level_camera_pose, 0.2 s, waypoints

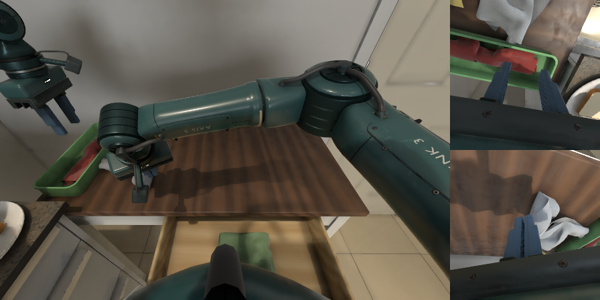R -186 342 298, -17 91 39, -87 4 -48, 2. L -390 244 368, 0 100 1, 0 1 -100, 39. Base. Head 0 42. Camera 1280, 0 67 74, 100 0 0
R453585325483591539413504452002 L403561342500600501500501400039 B500500500 E500500

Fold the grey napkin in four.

R456583326485593534418508443003
